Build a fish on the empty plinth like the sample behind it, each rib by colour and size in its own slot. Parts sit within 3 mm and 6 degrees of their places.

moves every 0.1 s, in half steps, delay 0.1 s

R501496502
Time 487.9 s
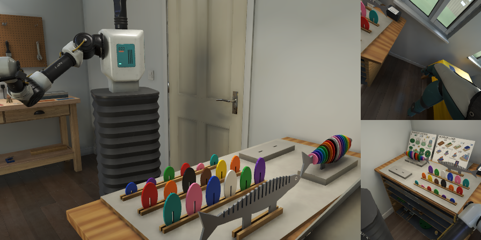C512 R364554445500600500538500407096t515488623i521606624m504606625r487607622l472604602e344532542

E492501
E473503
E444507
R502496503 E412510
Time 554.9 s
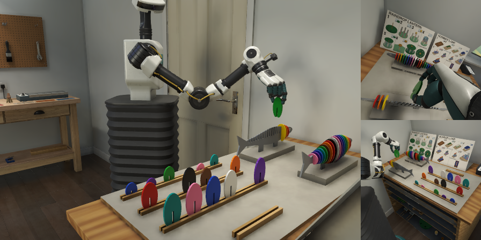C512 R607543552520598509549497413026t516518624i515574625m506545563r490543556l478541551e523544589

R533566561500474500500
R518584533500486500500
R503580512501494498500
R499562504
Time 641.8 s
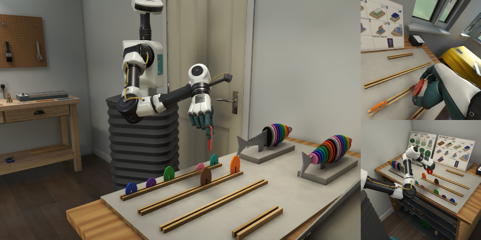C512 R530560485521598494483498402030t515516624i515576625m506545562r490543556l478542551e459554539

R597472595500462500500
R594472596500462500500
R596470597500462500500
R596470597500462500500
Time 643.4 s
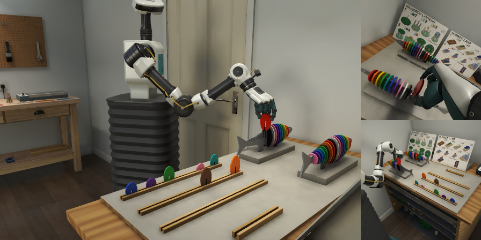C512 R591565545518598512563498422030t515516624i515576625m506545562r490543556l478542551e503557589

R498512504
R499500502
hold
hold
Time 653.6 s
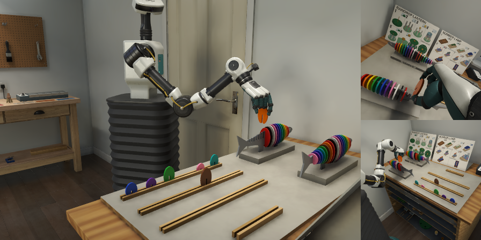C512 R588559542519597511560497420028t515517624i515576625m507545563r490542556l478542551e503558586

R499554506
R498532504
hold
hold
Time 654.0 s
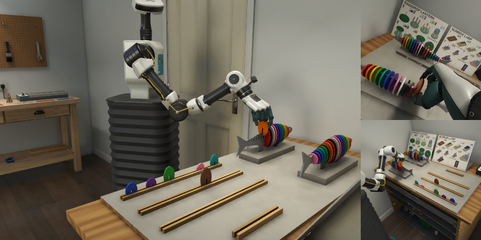C512 R588569542520597512562497421028t515517624i515576625m507545563r490542556l478542551e499561587

hold
hold
R497498501
R497502501501500498500
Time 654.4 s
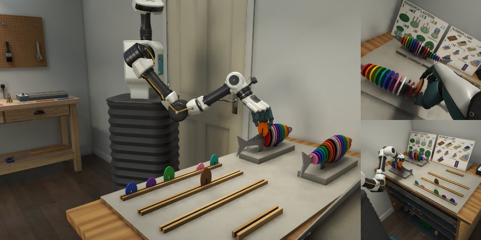C512 R588569542520597512562497421028t515517624i515576625m507545563r490542556l478542551e499561587

R499506502
R499506502
R499506502
R499508502
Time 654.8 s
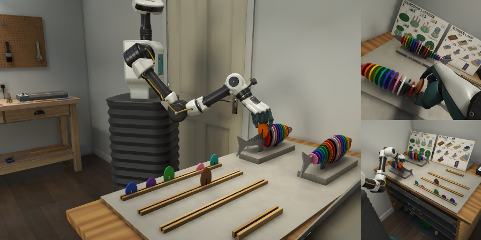C512 R588571542521597513562497421028t515517624i515576625m507545563r490542556l478542551e498562586

R499508502
R498508504
R498508504
R498510504
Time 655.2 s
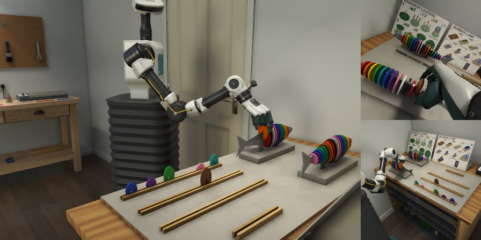C512 R588574542521597513562497421028t515517624i515576625m507545563r490542556l478542551e497562587

R499508502
R499508502
R499508502
R498508504
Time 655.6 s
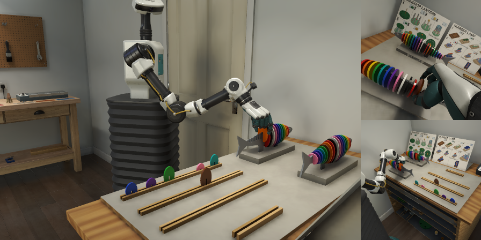C512 R588576542521597513562497421028t515517624i515576625m507545563r490542556l478542551e496563587

R498508504
R498508504
R499508502
R499508502
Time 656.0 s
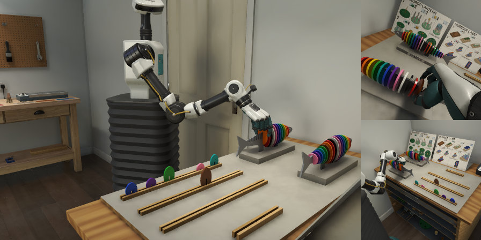C512 R588579542521597513562497421028t515517624i515576625m507545563r490542556l478542551e495564587

R498508504
R498508504
hold
hold
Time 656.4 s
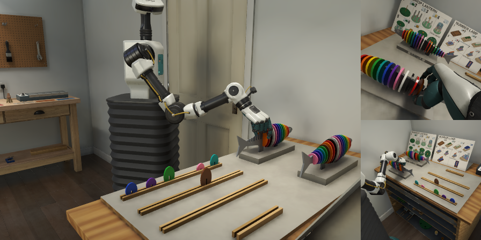C512 R588581542521597513562497421028t515517624i515576625m507545563r490542556l478542551e495564587

hold
Rt501509499i501491499r500501500
R499494502t500503500i500497500r500501500
Rt500499500i500501500r500499500
R498490504t500497500i500503500r500499500
R498474504t500495500i500505500
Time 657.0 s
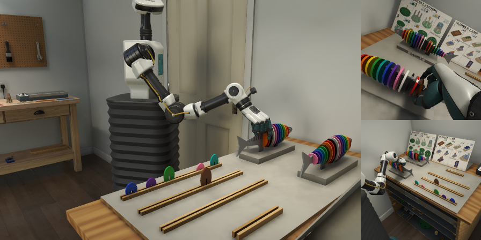C512 R588581542521597513562497421031t515516624i515578625m507545563r490542556l478542551e495564587

R497452501500502500500
R492428494500506500500m500499503r500499502l500499501
R482410483500512500500m500499506r500497503l501497503
R461420463500524500500m500500507r500499506l500498505
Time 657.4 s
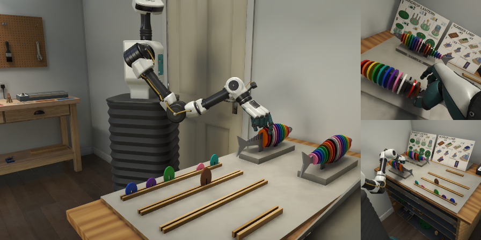C512 R587570541521597512559497420037t515512624i515582625m507544564r490541557l478541552e499561585

R443444442500536500500t500502500i500499500m500500509r500500508l501499507
R423476423500548500500t501507500i501495500m500500505r500501506l500500505
R412496410499556502500t500501500i500499500m500500504r500500504l500500504
R406508404499560502500t500504500i500495500m500500501r500500501l500500501
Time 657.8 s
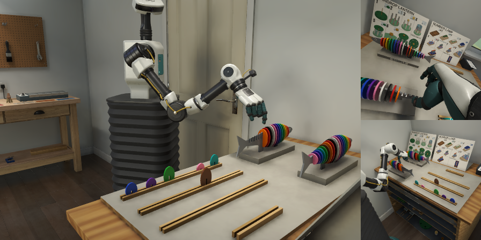C512 R575561528524597506535497406032t515515624i515580625m507544573r490540565l479539559e494562576

R408508405499562502500t500498500i500501500m500500501
R408510405501562503500
R409510404501562503500
R407510403499562502500
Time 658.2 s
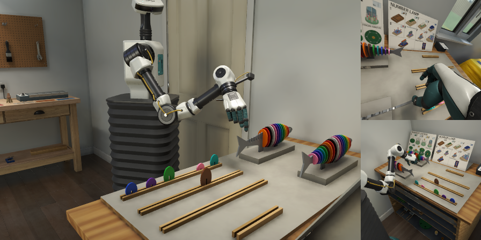C512 R555564507523597496491498400033t515514624i515580625m507544574r490540566l479539559e485562562

R408510405499560502500
R406508404499562502500
R409508404500560500500
R413514408500558500500
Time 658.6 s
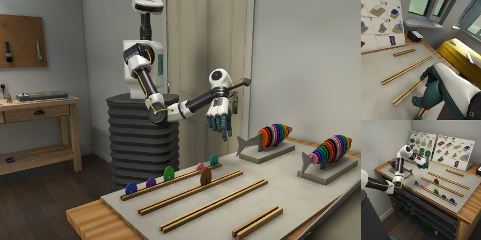C512 R536567486519597487450498413033t515514624i515580625m506544574r490540566l479539559e476557548

R423524420499552502500
R442544439499540502500
R460558460499528502500
R478556481500514500500
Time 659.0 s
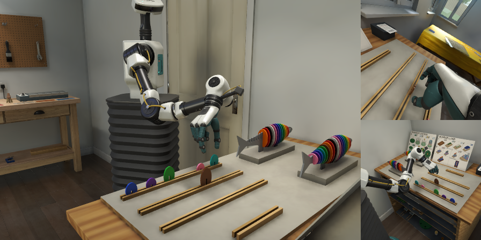C512 R522574470513597482425498434033t515514624i515580625m506544574r490540566l479539559e473553542

R491542495500506500500
R499520502
R500506504
hold
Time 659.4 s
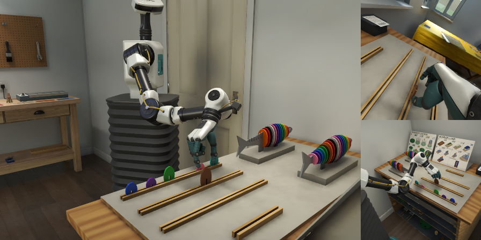C512 R520582468512597481422498438033t515514624i515580625m506544574r490540566l479539559e473554543

hold
hold
R499516502
R499536502
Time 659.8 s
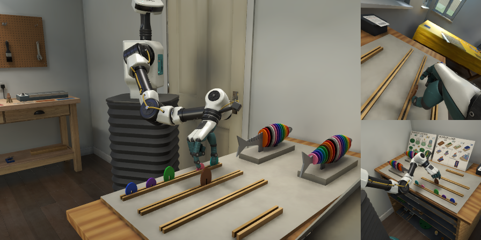C512 R520583468512597481422498438033t515514624i515580625m506544574r490540566l479539559e473554543

R499544502
R499538502t500505500i500495500
R498528504
R498520504t500505500i500495500
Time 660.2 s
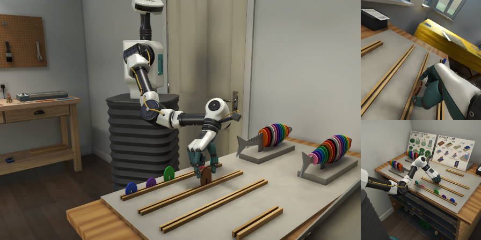C512 R520592468512597481422498438029t515517624i515577625m506544574r490540566l479539559e473556546

Rt500504500i500495500
R499502502t500503500i500496500
Rt500507499i501492499m500500498r500500498l500500499
Rt500512498i501488498m500500497r500500497l501500497
Ri501489498m500500497
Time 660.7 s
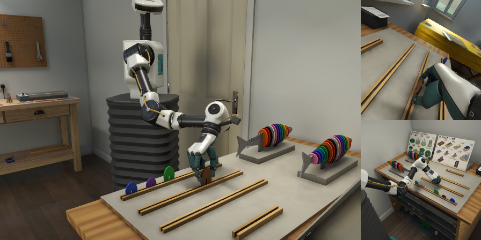C512 R520594468512597481422498438027t515518624i515575625m507544572r490540564l479539558e473557546

Rt500513498i501488498m500500497r500500497
Rm500500497r500500497l501501498
R498486504m500500497l501500498
R498466504t501512498m500500497r500500497l500500498
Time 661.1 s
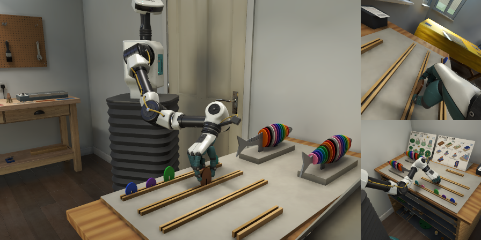C512 R520593468512597481422498438026t515518624i515575625m507544569r491540561l480540555e473556546

R505438507500496500500m500500497l500500498
R516414520500488500500m500500497r499500497l500500498
R535412544500474500500
R558426570500458500500m500500497r499501498l500501498
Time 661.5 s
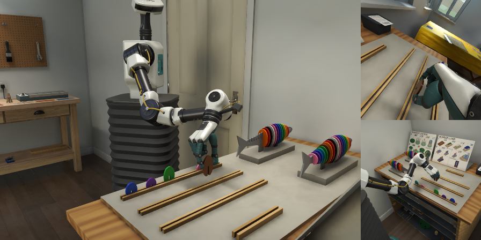C512 R524579472514597482428498431026t515518624i515575625m507544565r490540558l479539553e473555544

R577440589500446500500
R584446597500440500500
R586448598498438499500m500501499r500502499l500501499
R588448599498438499500
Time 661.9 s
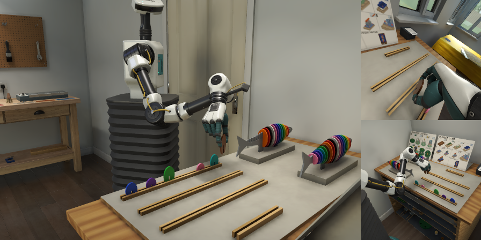C512 R541568491520597489461497408026t515518624i515575625m507544563r490541557l478541551e479560554

R589448600500436500500
R589448600500436500500
R588450602500436500500
R588452602500436500500
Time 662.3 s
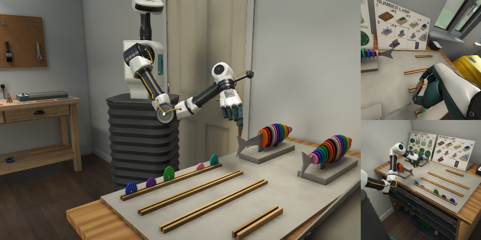C512 R560558512522597498505497400027t515518624i515575625m507545562r490542556l478541551e491561567

R586456598500438500500
R585462595501440498500
R577486589501444498500
R566522576500452500500
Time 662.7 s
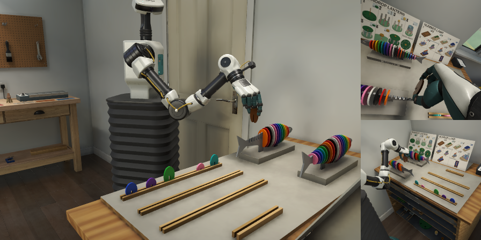C512 R577552531521597508546497411027t515518624i515575625m507545562r490542556l478541551e502557578

R550556559500464500500
R529578536501478498500
R509578516
R502560505
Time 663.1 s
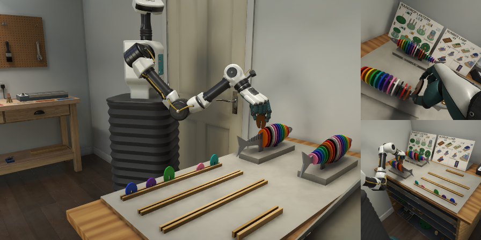C512 R585566540519598512562498421027t515518624i515575625m507545562r490542556l478541551e499561584

R499534502
hold
hold
hold
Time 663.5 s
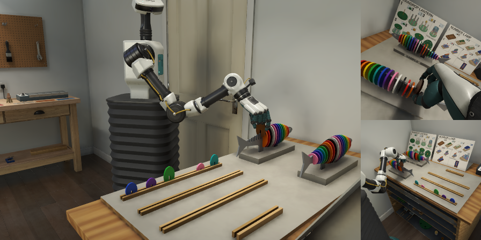C512 R585571540519597512561497421027t515518624i515575625m507545562r490542556l478541551e497562585

R498498504
R499500502
R499502502
R497504501498498499500
R496506503
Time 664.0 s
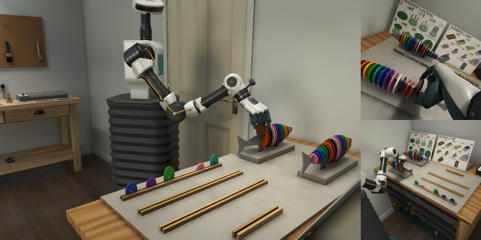C512 R585572540519597512561497421027t515518624i515575625m507545562r490542556l478541551e496563585

R498508504
R501506503
R499506502
R499506502
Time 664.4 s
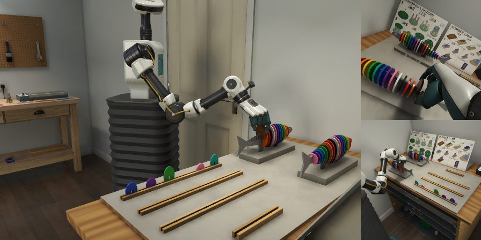C512 R585574540520597511562496422027t515518624i515575625m507545562r490542556l478541551e495563585

R498508504
R498508504
R498508504
R499506502
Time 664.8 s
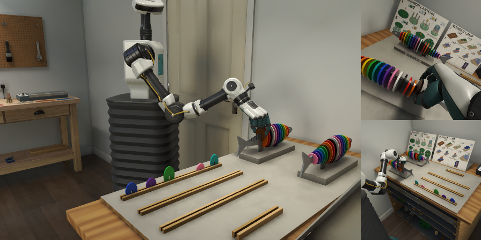C512 R585576540520597511562497422027t515518624i515575625m507545562r490542556l478541551e494564585

R499506502
R499508502
R498508504
R498506504
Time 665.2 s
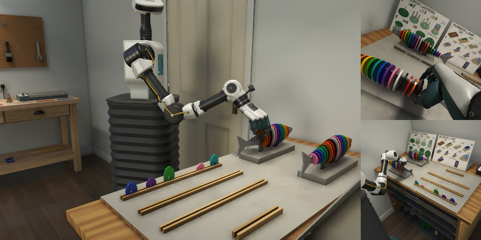C512 R585578540519597511562497422027t515518624i515575625m507545562r490542556l478541551e494565585

R498506504
R499506502
R499506502
R499504502
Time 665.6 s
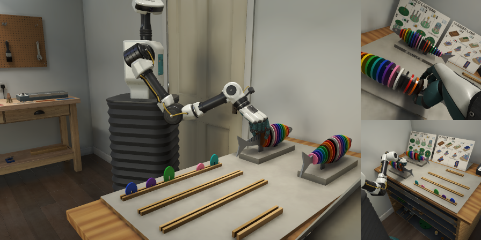C512 R585580540520597511562497422027t515518624i515575625m507545562r490542556l478541551e493565585

R498502504
hold
hold
hold
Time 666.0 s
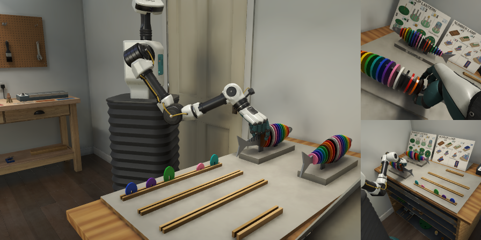C512 R585581540520597511562497422027t515518624i515575625m507545562r490542556l478541551e493565586

R499494502t500506499i500494499
Rt500499500i500499500
R499492502t500498500i500502500
R498490504t500496500i500504500
R498474504t500495500i500506500m500499503r500499502l500499501
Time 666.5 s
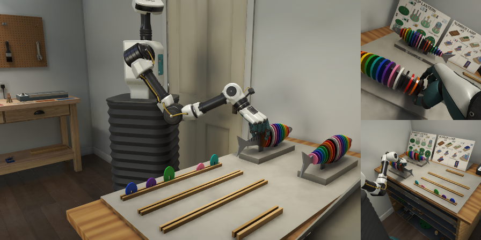C512 R585581540520597511562497422030t515516624i515577625m507545562r490542556l478541551e493565585

R498456504t500496500m500499507r500497503l501497503
R499434502t500498500m500499509r500498506l501498505
R499422502m500499507r500499504
R499432502m500500505r500500503
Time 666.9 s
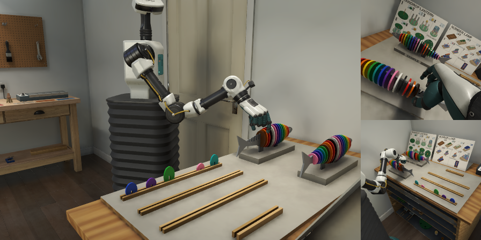C512 R585569540520597511562496422036t515512624i515582625m507543571r490540561l479539555e497562584

R498450504r500500502l500500502
R498472504r500500502
Rm500500501r500500502l500500502
Rr500500502
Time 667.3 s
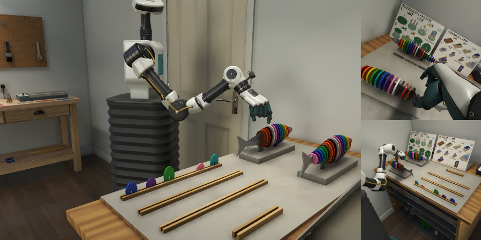C512 R585563540520597511562497422036t515512624i515582625m507543574r490540564l478539558e500560584

Rr500500502l501500502
Rr500500502
B497502500
Rl500500501 B488509500
B476518499
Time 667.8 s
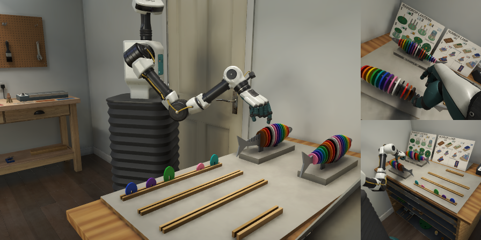C512 R584564541519597512562497422036t515512624i515582625m507543574r490540566l479539559e498560586

B466525499
B462527499
B464526500
B472521499
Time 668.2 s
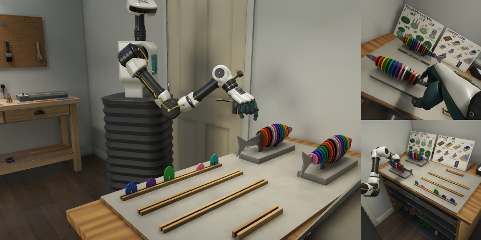C512 R571562557520597511562496422036t515512624i515582625m507543574r490540566l479539560e486560600

B484512499
hold
hold
hold
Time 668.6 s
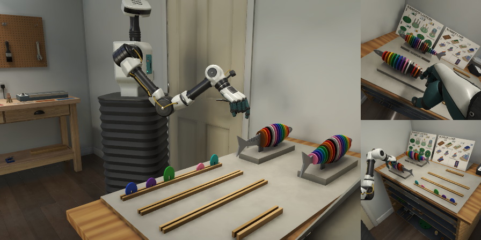C512 R569563559520597511562497421036t515512624i515582625m507543574r490540566l479539560e483560603

hold
hold
hold
hold
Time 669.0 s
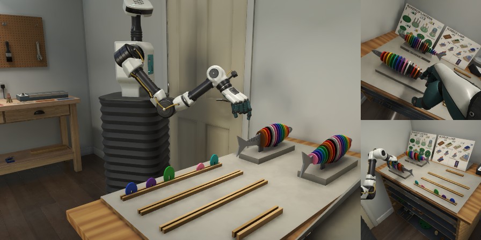C512 R568563559520597511562496421036t515512624i515582625m507543574r490540566l479539560e483560604

hold
hold
hold
R485498490500508500500t500501500i500499500
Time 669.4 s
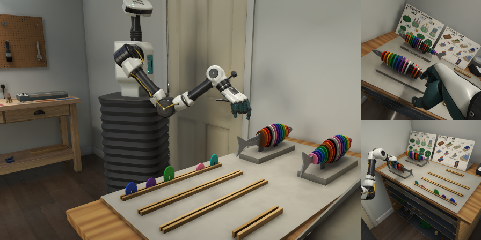C512 R569563559520597511562497421036t515512624i515582625m507543574r490540566l479539560e483560603

R469498477500516500500t501505500i501495500m500500499r500500499l500500499
R447502454500528500500t500501500i500499500m499500500r500501500l500501500
R431504434500538500500t500505500i500495500r500500499l500500499
R417504418500546500500t499500500i500501500m500500501r500500501l501500500
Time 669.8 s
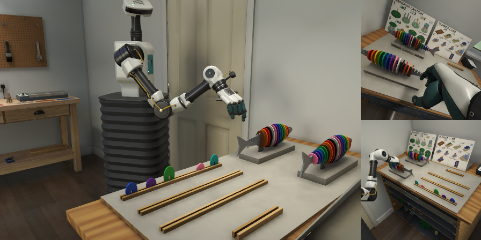C512 R559564550522597508546497411032t515515624i515579625m506543574r490540566l478539559e478563598

R409504411500550500500
R405506407500552500500t500498500
R406506407500552500500t500499500
R405506406499554502500
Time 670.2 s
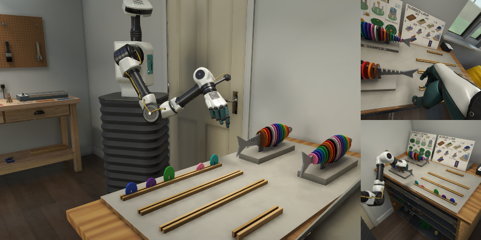C512 R540566530523597500511497401032t515514624i515579625m506543574r490540566l479539559e465564584

R407504410499554502500
R406506409500554500500
R406504407500554500500
R406506407502554501500
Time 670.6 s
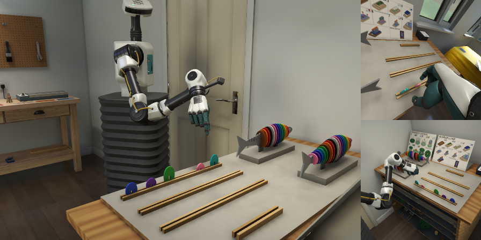C512 R521568510522597491473497404032t515514624i515580625m506543574r490540566l479539559e453560569

R408504408502552501500
R406506407499552502500
R408506408499552502500
R415514417500550500500
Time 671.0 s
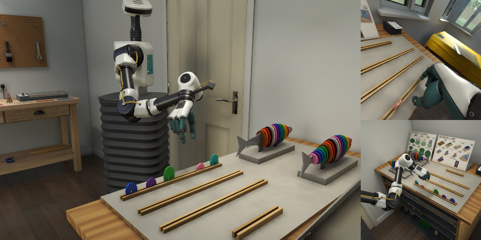C512 R502570490517597485440498420032t515514624i515580625m506543574r490540566l479539559e443552557

R429524429500542500500
R448544450499530502500
R465558468499520502500
R484554487
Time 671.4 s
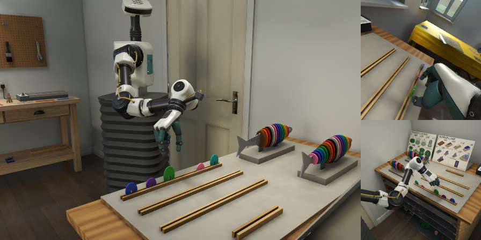C512 R490579478512598482423498437032t515514624i515580625m506543574r490540566l479539559e442549554

R495538497498504499500
R498518504
hold
hold
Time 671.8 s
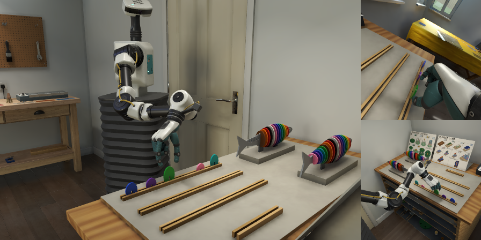C512 R489584477512597481422498438032t515514624i515580625m506543574r490540566l479539559e442551555

hold
R502516501
R504536502
R504544502500498500500
R501536503t500505500i500495500
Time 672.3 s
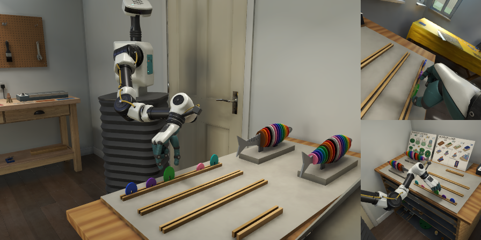C512 R490590477512597481422498438032t515514624i515580625m506543574r490540566l479539559e444552557

R499526502
R500518504500500500500t500505500i500495500
R498508504t500504500i500495500
Rt500502500i500497500r500500499
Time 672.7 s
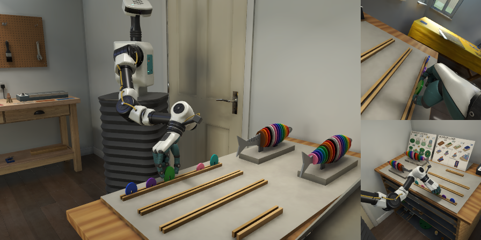C512 R490595477512597481422498437026t515518625i515576626m506543574r490540566l479539559e445554559

R499498502t501506499i501493499m500500498r500500498l500500499
Rt501511498i501489498m500500497r500500497l500500497
Ri501489498m500500497r500500497
Rt500512498i501488498m500500497r500500497l501500497
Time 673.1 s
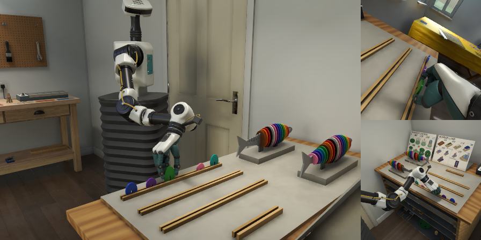C512 R490596477512597481422498437025t515519624i515574625m506543572r490540564l479539558e445554559

Rm500500497r500500497l501501497
R499486502m500500497r500500497
R499468502m500500497r500500497l500500498
R506440506500496500500t501512498m500500497r500500497l500500498
